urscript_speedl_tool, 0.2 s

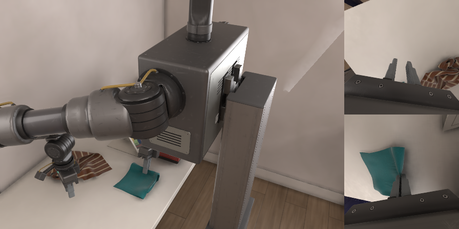R -95 952 1011, -15 94 -31, 41 34 85, 2. L -348 839 778, -1 100 0, -56 0 83, 25. Base. Camera 977, 1 54 84, 100 -2 0

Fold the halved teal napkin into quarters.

speedl(in_tool([0.001, 0.002, 0.000, 0.00, 0.00, 0.00]), a=5) # right
rq_move(191) # right
speedl(in_tool([0.000, 0.000, 0.000, 0.00, 0.00, 0.00]), a=5) # left
rq_move(177) # left
set_base([0.000, 0.000, 0.00])
